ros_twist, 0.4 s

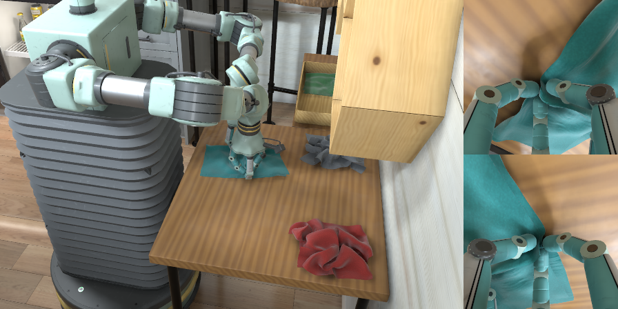R 462 -49 13, -1 3 -100, -68 -73 -1, 8, tips 0 -14 144, 10 6 143, -9 5 142. L 424 62 13, 1 -3 -100, 98 -22 2, 10, tips 0 16 144, 9 -5 142, -11 -7 143. Base. Camera 622 -1022 846, -16 77 -62, 98 21 0

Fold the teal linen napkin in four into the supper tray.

right_twist: {linear: {x: -0.001, y: 0.005, z: 0.001}, angular: {x: 0.05, y: 0.01, z: 0.00}}
right_gripper: {position: 0.000}
right_thumb: {thumb_x: 0.000, thumb_y: 0.003, thumb_z: 0.000}
right_index: {index_x: -0.005, index_y: -0.003, index_z: -0.001}
right_middle: {middle_x: 0.003, middle_y: -0.004, middle_z: 0.000}
left_twist: {linear: {x: 0.001, y: -0.004, z: 0.000}, angular: {x: -0.05, y: -0.03, z: 0.00}}
left_gripper: {position: 0.003}
left_thumb: {thumb_x: 0.000, thumb_y: -0.003, thumb_z: 0.000}
left_index: {index_x: -0.002, index_y: 0.000, index_z: 0.000}
left_middle: {middle_x: 0.003, middle_y: 0.003, middle_z: 0.000}
cmd_vel: {linear: {x: 0.000, y: 0.000}, angular: {z: 0.000}}
